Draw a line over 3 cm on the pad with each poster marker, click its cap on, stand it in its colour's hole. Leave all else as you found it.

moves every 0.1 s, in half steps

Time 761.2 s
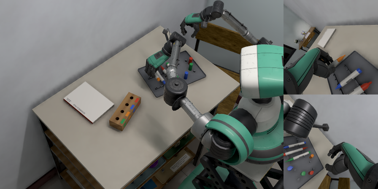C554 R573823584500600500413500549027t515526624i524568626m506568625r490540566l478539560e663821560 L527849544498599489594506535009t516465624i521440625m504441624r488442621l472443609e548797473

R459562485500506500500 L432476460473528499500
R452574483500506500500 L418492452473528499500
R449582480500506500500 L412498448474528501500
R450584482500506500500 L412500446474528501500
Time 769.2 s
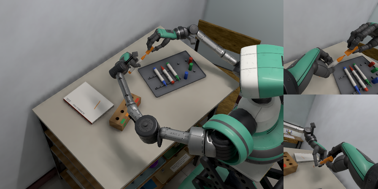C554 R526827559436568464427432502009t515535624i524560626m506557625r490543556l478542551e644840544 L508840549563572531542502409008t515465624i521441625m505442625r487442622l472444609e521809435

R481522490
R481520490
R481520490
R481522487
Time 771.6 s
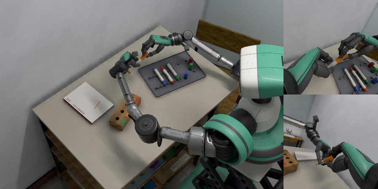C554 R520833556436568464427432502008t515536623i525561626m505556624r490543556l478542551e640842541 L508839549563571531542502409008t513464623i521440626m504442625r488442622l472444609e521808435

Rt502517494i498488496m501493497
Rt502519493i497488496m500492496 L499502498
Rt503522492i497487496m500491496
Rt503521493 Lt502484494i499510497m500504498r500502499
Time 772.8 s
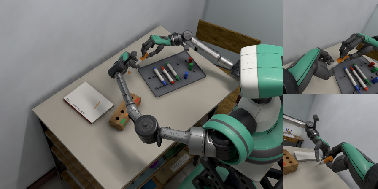C554 R520834556436568464427432502009t515534624i525560626m506557625r490543556l478542551e640842541 L506837548563572531542502409024t514472624i521433626m504434625r488433622l472435609e520808435

Rt501511497 L486482436504512507500m500499500
R510496502 L485492411505518512500l500497500
R528492508502500499500t502512496 L476496397506522513500
R524488491508500494500 L468502396506524513500e492502431
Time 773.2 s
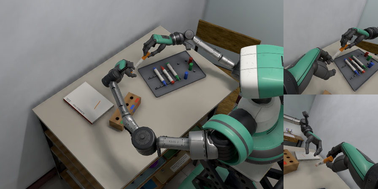C554 R523833557436569465426432502009t516534624i525560626m506557625r490543556l478542551e641842542 L502836530560576526530509405025t514473624i521433626m504433626r488432622l472431609e518809422

R491484452514500486500 L462504396506526513500e495498439
R458480413520498478500t501513496i498491497m500494498 L459506396506526513500e498498444
R441480393523498475500t501512496m500495498 L458506394506524513500e500500448
R437480388526498475500t501513496m500494497 L456506395506524513500e501498452
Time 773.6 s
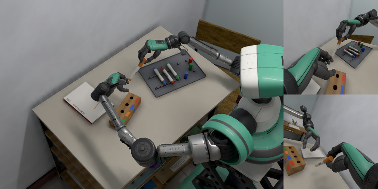C554 R515830540448582475417444492009t516535624i525560626m506557625r490543556l478542551e638837544 L494838508556581519513515402025t514473624i521433626m504433626r488432622l472431609e517809410

R437478388526500475500t502515495i497490497 L459504396506524513500e501496457
R438480390525500474500t502517494m499493496e418436493 L459506396505524512500e502496462
R438480390523500475500e415426483 L459504396505524512500e503494466
R438482393525500474500i497489496 L458506397506524513500e502492472
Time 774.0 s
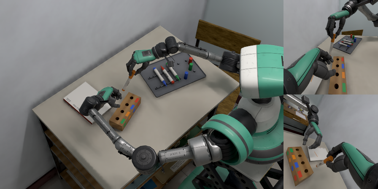C554 R503827519463593491409462483008t516535624i525561627m505556624r490543556l478542551e621825542 L486839487550585514495520402025t514473624i521433626m504433626r488432622l472431609e518808401

R437482388526498475500t502517494e405416449 L459504396506524513500
R443484389525498477500t502518494i498488496m500493497e414398447 L461506397504524515500
R454488392523498478500t502519493e428390446 L460504400506522513500
R482494408518500485500t502520493i497487496m500492497e455408462 L466502413505520512500
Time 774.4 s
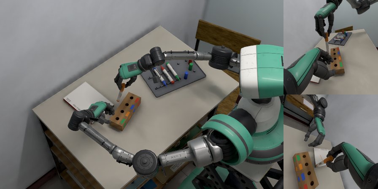C554 R493824498479597507404481477008t516536624i525561626m505556624r490543556l478542551e604806531 L478840466543589511478523405025t514473624i521433626m504433626r488432622l472431609e518806396

R517506431513500494500t502519493e490444498 L474502428502518509500
R544514453507500502500t502518494i497488496e514470530 L483500455501512507500
R554520468504500505500t501516494m501493496e524482540 L493500480500506503500
R543516480t501515495i498489496m501494497e521490532
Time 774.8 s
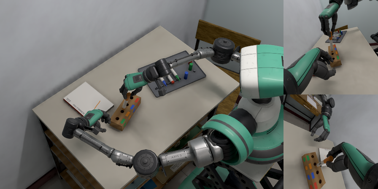C554 R501827489478597513405481477008t516535624i525561627m506556625r490543556l478542551e605798534 L475841458541591509470523407025t514473624i521433626m504433626r488432622l472431609e518805396

R522508489t501513495m500495497e510494515
Rt501513496i498490497
Rt500508498i498493498m500497499
Rt501511497i498492498
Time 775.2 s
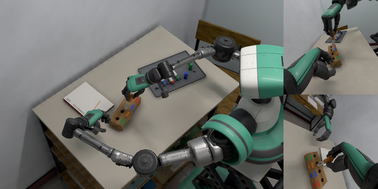C554 R502827488478597513405481477009t515534624i525560626m506556625r490543556l478542551e606797536 L475841458541591509470522407025t514473624i521433626m504433626r488432622l472431609e518805396

R500498500
Rm500496498
R500498500t501509497i498493497
R500496500m500496498
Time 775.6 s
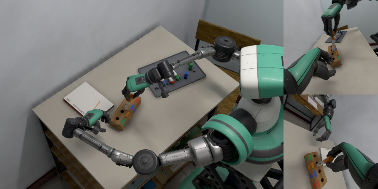C554 R502827488478597513405481477009t516534624i525561626m506556625r490543556l478542551e606797536 L475841458541591509470522407025t514473624i521433626m504433626r488432622l472431609e518805396

Rt500508498i498494498m500497499
R500498500t501510497i498493498m500497498
Rt501513496i498492498m500495498
hold
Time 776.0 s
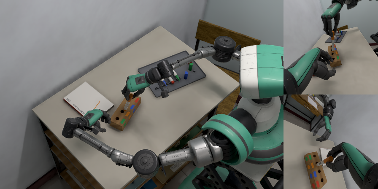C554 R502827488478597513405481477009t516535624i524561626m506556625r490543556l478542551e606797535 L475841458541591509470522407025t514473624i521433626m504433626r488432622l472431609e518805396

hold
hold
R491502502497500503500
R480504504494498505500t501511497m500496498e499496498
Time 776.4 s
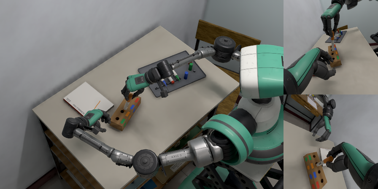C554 R502827488478597512405481477009t516535624i524561626m506556625r490543556l478542551e606797535 L475841458541591509470522407025t514473624i521433626m504433626r488432622l472431609e518805396

R483506504i498492498e500490500
R493506501497500503500t500511497e501486502
R500506500e503488503
R502508499t500509497i499493497m500497498e503488503
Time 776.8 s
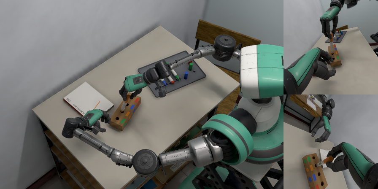C554 R499829489476597509405478477009t515535624i524561627m506556625r490543556l478542551e606795535 L475841458541591509470522407025t514473624i521433626m504433626r488432622l472431609e518805396

R504508499t500508497e501488504
R506508498i499494498m500497499e500488503
R502504499497500497500t501510497m500496499r500500501
R496502501496500493500t502515495i498492498m500495498
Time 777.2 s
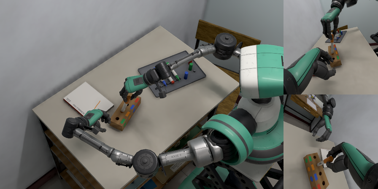C554 R500830489477597509405479477009t515534624i525561626m506557625r490543556l478542551e606793536 L475841458541591509470522407025t514473624i521433626m504433626r488432622l472431609e518805396

R484500509493500485500t502516495i497491497m500494497e485486479
R473500515490500479500e476478465
R464500520488500476500i498490497m500493497r500501499e469486450 L500500500
R464502517488500479500t502517494e468498443
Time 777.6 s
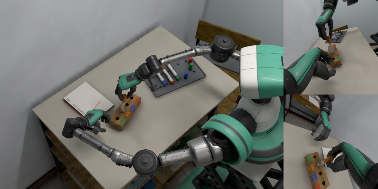C554 R495831491491600502403492478008t515535624i525561626m506556625r490543556l478542551e602790529 L475841458541591509470522407025t514473624i521433626m504433626r488432622l472431609e518805396

R478502511491500486500t502518493i498488496m500492496
hold
Rt501516494i497489496
Rt501511497i497492498m500495498
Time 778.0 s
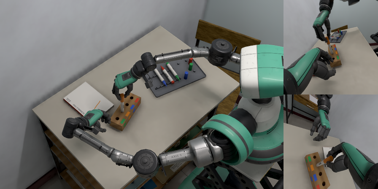C554 R493831492495600499402495478008t515535624i525561626m506556625r490543556l478542551e599791524 L475841458541591509470522407025t514473624i521433626m504433626r488432622l472431609e518805396

hold
Ri498492497
hold
Rt501510497m500496498
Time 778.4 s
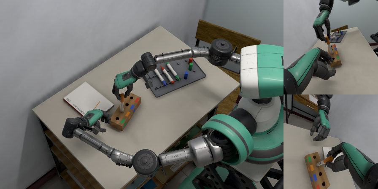C554 R493831492495600499402495479009t516535624i525561626m506556625r490543556l478542551e599791524 L475841458541591509470522407025t514473624i521433626m504433626r488432622l472431609e518805396

Ri498493498
R500504500
R500514500t501511496
R500522500
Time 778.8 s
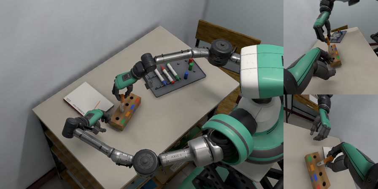C554 R493833492495600499402495479009t516535624i525561626m506556625r490543556l478542551e599791524 L475841458541591509470522407025t514473624i521433626m504433626r488432622l472431609e518805396

R500526500
R500526500t501512496i498492497m500495497
R500526500t501513496i498491497m500494497
R503518500t501514495i498490497
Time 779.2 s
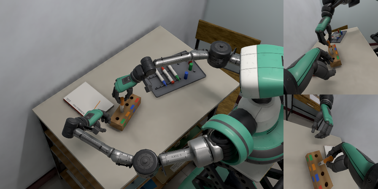C554 R493839492495600499402495478009t516535624i525561626m506556624r490543556l478542551e599794524 L475841458541591509470522407025t514473624i521433626m504433626r488432622l472431609e518805396

R501508502t501516495m500493497
hold
Ri497490497
Rt501515495
hold
Rt501513496i498491497m500494497
Rt501506498i499495499m500497499 Lt501497500i500502500m500501500r500503500l500502500
Rt500501500i500499500m500499500 Lt501491498i500505499m500503499
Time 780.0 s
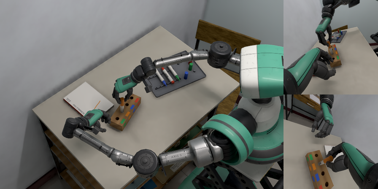C554 R493839492495600499402495478009t516535624i525561626m506556625r490543556l478542551e599794524 L475841458541591509470522407025t514473624i521433626m504433626r488432622l472431609e518805396

Rt500499500i500501500m500501500 Lt501497499i500502499m500501499
Rt500499500i500502500m500502500 Lt501492498i500505499m500503499
Rt500498500i499503500m500503500 Lt500503501i500499500m500500501
Rt500498500i499503500m500503500 Li500499501m500500501
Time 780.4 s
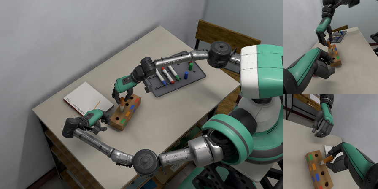C554 R493839492495600499402495478014t516533624i525564627m506559625r490543556l478542551e599794524 L475841458541591509470522407015t516467623i521437625m504436625r488435622l472433609e518805396

Rt500492500i499508499m500510500r500498503l501498502
R502500499t499493500i499505499r500499503l500499503
Ri499503499r500498506l501498506
Rr500499504l500499504 Lt500501500
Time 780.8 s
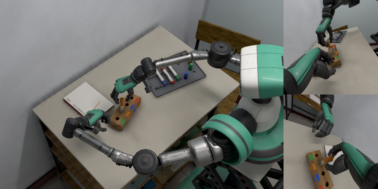C554 R493839492495600499402495478028t515526624i524569626m506568625r490541561l479540555e599795525 L475841458541591509470522407019t515470624i521436626m504436626r488435622l472433609e518805396

Ri500499500
Ri500499500r500500502l500500502
Rr500500502
hold
Rr500500502l500500502
hold
R500486500
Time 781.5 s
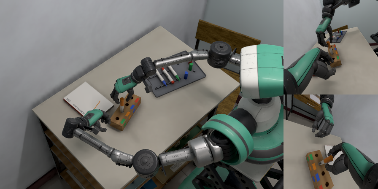C554 R493839492495600499402495479028t515525624i524568626m506569625r490541565l478539559e599795525 L475841458541591509470522407020t515471624i521436626m504436626r488435622l472433609e518805396

R500464500r500499501
R512448508l501500500 L513500502501502502500
R532450523500498500500e522470542 L535500507501506504500
R557470543e542474572 L566500513502510506500
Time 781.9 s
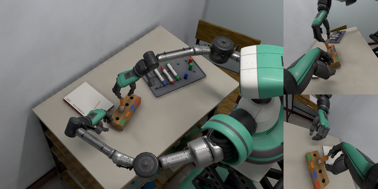C554 R497830495495600499403495478028t515525624i524568626m506569625r490540566l479539559e601791528 L479841459539592508467522408020t515471624i521436626m504436626r488435622l472433609e519805393

R577496558500498497500e563488588 L593498521505512509500
R591516567e576504593 L610498531506516510500
R595524569500498497500e585512588 L614496542506518510500
R593526570500498497500e587516578 L606498557505518509500
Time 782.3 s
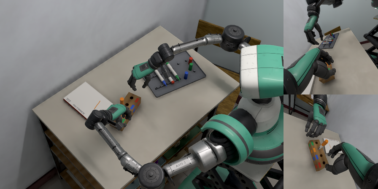C554 R512832506495600500403496477028t515525624i524568626m506569625r490540566l479539559e615790546 L497841465534594507457522412020t515471624i521436626m504436626r488435622l472433609e523804381

R593524570e592514569 L593498573506518510500
R593524570500498497500e591516559 L582498585506518510500
R593524570500496497500e595514551 L574496592506518510500
R593526570e596514542 L571498594505516512500
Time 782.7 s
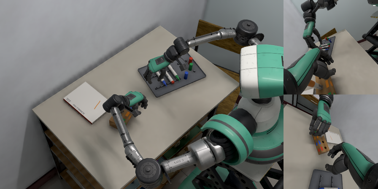C554 R533838522496600500403497475028t515525624i524568626m506569625r490540566l479539559e634793559 L516841483527596506444521420020t515471624i521436626m504436626r488435622l472433609e521806387

R593524570500498497500 L568498597505516512500
R593524570500498497500 L570498598506516510500
R593524570 L568498597506518510500
R593524570500498497500 L564502598506516510500
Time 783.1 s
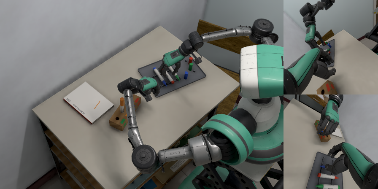C554 R549842535497600500403497475028t515525624i524568626m506569625r490540566l479539559e655796565 L527841501521598506434519427020t515471624i521436626m504436626r488435622l472433609e518810403

R593524570500498497500e599504506 L555504603506516510500e497506602
R591528570500496497500 L545508606506518510500e503500610
R586534568500498497500 L532512609505518512500
R573542556500498497500 L519518612505518512500
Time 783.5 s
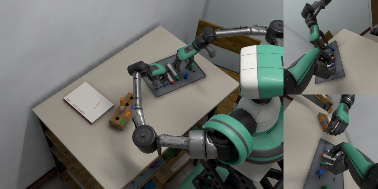C554 R569848550499600500404499473028t515525624i524568626m506569625r490540566l479539559e674797565 L537843525514599507423515437020t515471624i521436626m504436626r488435622l472433609e518811425

R552546540500498497500 L509522613506516513500
R529538522 L505530611507516512500
L505538605507518512500
R503504503 L511548582506516510500
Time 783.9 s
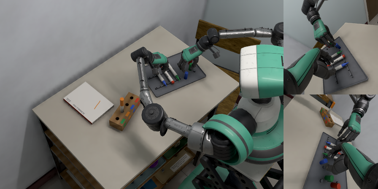C554 R575855554500600500404500472028t515525624i524568626m506569625r490540566l479539559e681799564 L538850547507599509415511448020t515471624i521436626m504436626r488435622l472433609e528810450

L517552548505512509500
L513544518504508507500
L505522503
hold
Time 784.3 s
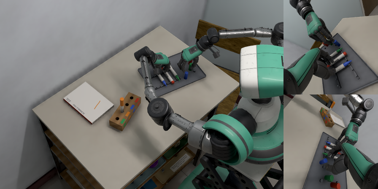C554 R575855554500600500404500472028t515525624i524568626m506569625r490540566l479539559e681799564 L540857552504599510413508452020t515471624i521436626m504436626r488435622l472433609e534811458

hold
R502500499
L500502497
L496512493504498492500
L493522488507496486500
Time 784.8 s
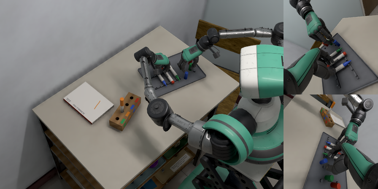C554 R575855554500600500404500472028t515525624i524568626m506569625r490540566l479539559e681799564 L540858551505599511413510452020t515471624i521436626m504436626r488435622l472433609e533812457

L491530489e496518485
L496530495503500495500e502510496
L500530500
L503528500
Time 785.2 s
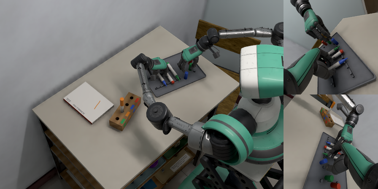C554 R575855554500600500404500472028t515525624i524568626m506569625r490540566l479539559e681799564 L539864550510598514414516451020t515471624i521436626m504436626r488435622l472433609e533816455

L500518500
hold
hold
hold
hold
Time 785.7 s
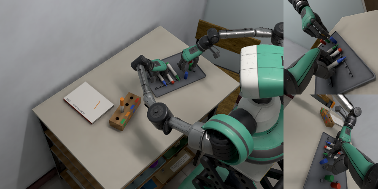C554 R575855554500600500404500472028t515525624i524568626m506569625r490540566l479539559e681799564 L539866550510598514414516451020t515471624i521436626m504436626r488435622l472433609e534816456

Lt500498500i500504500m500503500r500503500l500504500
Lt500496500i500506500m500505500r500506500l500506500
Lt500496500i500506500m500506500r500501500
Lt500496501i500506500m500506500l500506500
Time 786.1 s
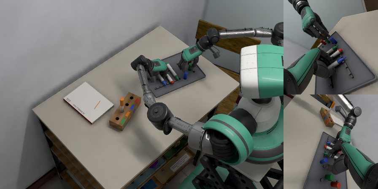C554 R575855554500600500404500472028t515525624i524568626m506569625r490540566l479539559e681799564 L539866550510598514414516451013t515469625i521440626m504440626r487438622l472438609e534816456

Lt500501500i500501500m500503500l500506500
Lt501492498i500505498m500502499r500502499l500506500
Lt502482493i499509496m500503497
Lt502476491i499512495m500505497r500503499
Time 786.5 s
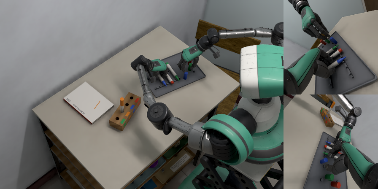C554 R575855554500600500404500472028t515525624i524568626m506569625r490540566l479539559e681799564 L539866550510598514414516451011t515468624i521442626m504441626r487438621l472444610e534816456

hold
Li499514495m500507497r500502499
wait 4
L502496499
L502476499500498500500
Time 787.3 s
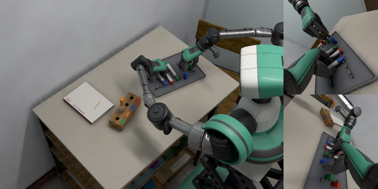C554 R575855554500600500404500472028t515525624i524568626m506569625r490540566l479539559e681799564 L539866550510598514414516452010t515466624i520441626m504441625r487439621l472445609e534816455

L500454500498496501500
L501430502501486507500
L499422498500476513500
L487428490501468517500e457464452
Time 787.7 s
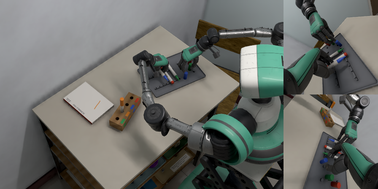C554 R575855554500600500404500472028t515525624i524568626m506569625r490540566l479539559e681799564 L539854550505599515418512444010t515466624i520441626m504441625r487440620l472445609e529813451

L469444482501464517500
L450466474501464517500
L435484469501464517500
L424494465500464518500
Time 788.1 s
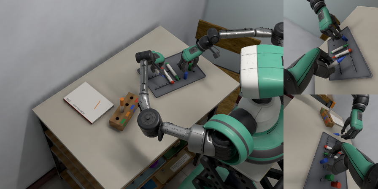C554 R575855554500600500404500472028t515525624i524568626m506569625r490540566l479539559e681799564 L531846546491599514431504428010t515466624i520441626m504441625r487440620l472445609e522807440

L421498462500464518500
L421500462500464518500
L418500462501464520500t501480492e483480452
L417498463501462520500
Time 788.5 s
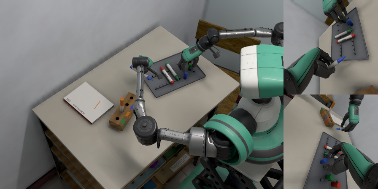C554 R575855554500600500404500472028t515525624i524568626m506569625r490540566l479539559e681799564 L512846537473596509455496411010t515466624i520441626m504441625r487440620l472445609e518804430

L418498462501462520500
L419498463500464518500
L419498463501464520500
L418500465501464520500
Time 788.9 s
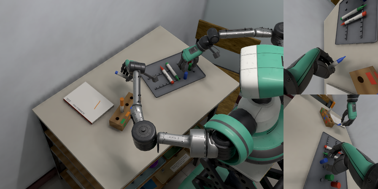C554 R575855554500600500404500472028t515525624i524568626m506569625r490540566l479539559e681799564 L495846529459591501480492402010t515466624i520441626m504441625r487440620l472445609e517802423

L419500463501464520500
L418500465500464518500e498494486
L418500465500462518500e499494490
L418500465501462520500e499494496
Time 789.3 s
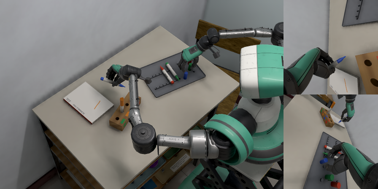C554 R575855554500600500404500472028t515525624i524568626m506569625r490540566l479539559e681799564 L478846521449586489507491401010t515466624i520441626m504441625r487440620l472445609e516801420

L418500465501464520500
L417500463501464520500
L418500465501464520500
L419506466501464520500
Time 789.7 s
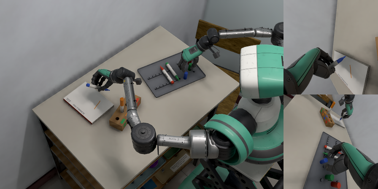C554 R575855554500600500404500472028t515525624i524568626m506569625r490540566l479539559e681799564 L461846513443579475533495406010t515466624i520441626m504441625r487440620l472445609e516801421

L423512468500464518500
L436524473499468517500
L453530482499474514500
L475524489501484510500
